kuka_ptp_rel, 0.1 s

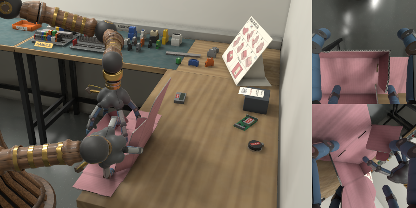R joints 44 58 -69 73 108 -86 -76, 744 -138 939, -15 82 -56, -6 55 83, 155, tips 0 -87 178, 88 1 179, 0 88 179, -88 0 179. L joints 31 73 -89 100 73 -94 22, 661 59 891, 0 0 -100, -70 72 0, 195, tips 0 110 179, 110 0 179, 0 -110 178, -110 0 179. Torso joints 315. Base. Camera 1182 -1114 1707, -25 84 -49, 96 30 2

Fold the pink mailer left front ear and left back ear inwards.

R: GRIP(191.3)
L: PTP_REL {A1 -0.61, A2 -0.02, A3 0.19, A4 -1.73, A5 -0.09, A6 0.36, A7 -1.09}
